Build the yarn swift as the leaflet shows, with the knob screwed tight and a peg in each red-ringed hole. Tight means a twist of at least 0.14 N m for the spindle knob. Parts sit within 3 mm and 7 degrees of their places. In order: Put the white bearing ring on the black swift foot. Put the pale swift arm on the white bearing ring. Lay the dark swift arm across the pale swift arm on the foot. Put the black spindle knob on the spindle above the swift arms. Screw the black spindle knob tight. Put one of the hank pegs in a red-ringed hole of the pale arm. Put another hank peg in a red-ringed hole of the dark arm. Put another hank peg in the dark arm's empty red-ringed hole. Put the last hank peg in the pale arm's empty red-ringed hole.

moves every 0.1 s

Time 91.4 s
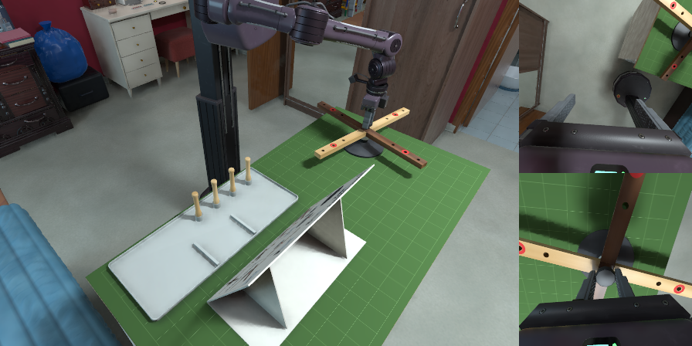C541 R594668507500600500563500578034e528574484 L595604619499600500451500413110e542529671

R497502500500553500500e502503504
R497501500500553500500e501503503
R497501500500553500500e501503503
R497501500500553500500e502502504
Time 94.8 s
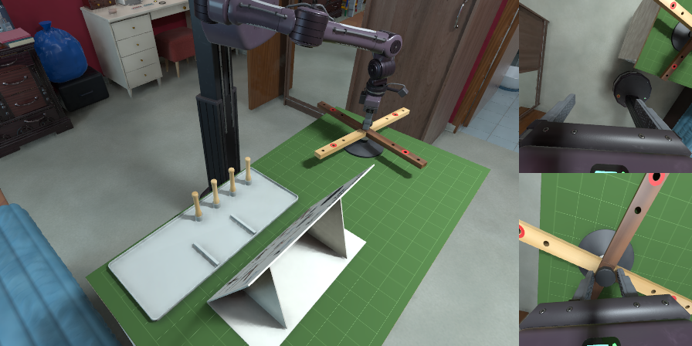C541 R594669507500600500471500404042e528574484 L595604619499600500451500413110e542529671

R498499500500449500500e503488506
R498499500500449500500
R498499499500450500500
R498499500500450500500e503489507
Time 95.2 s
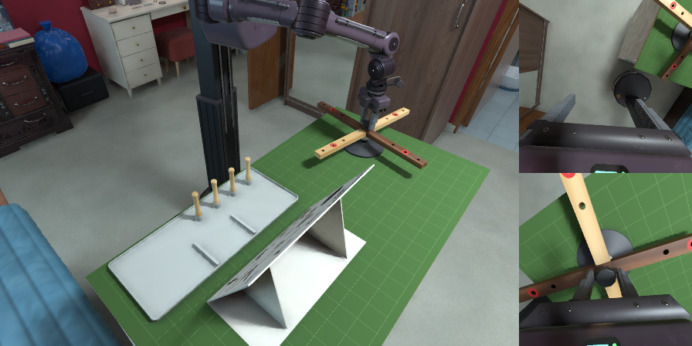C541 R594669507500600500547500412042e529569486 L595604619499600500451500413110e542529671

R498499500500449500500
R498499500500449500500
R498499499500449500500e502496505
R498499499500449500500
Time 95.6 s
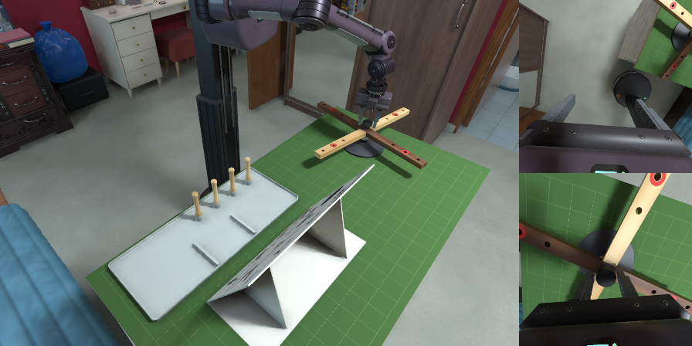C541 R594669507500600499596500471042e530564487 L595604619499600500451500413110e542529671

R498500499500450500500e501501504
R499499500500449500500e502504503
R498499500500449500500e501504502
R498499500500449500500
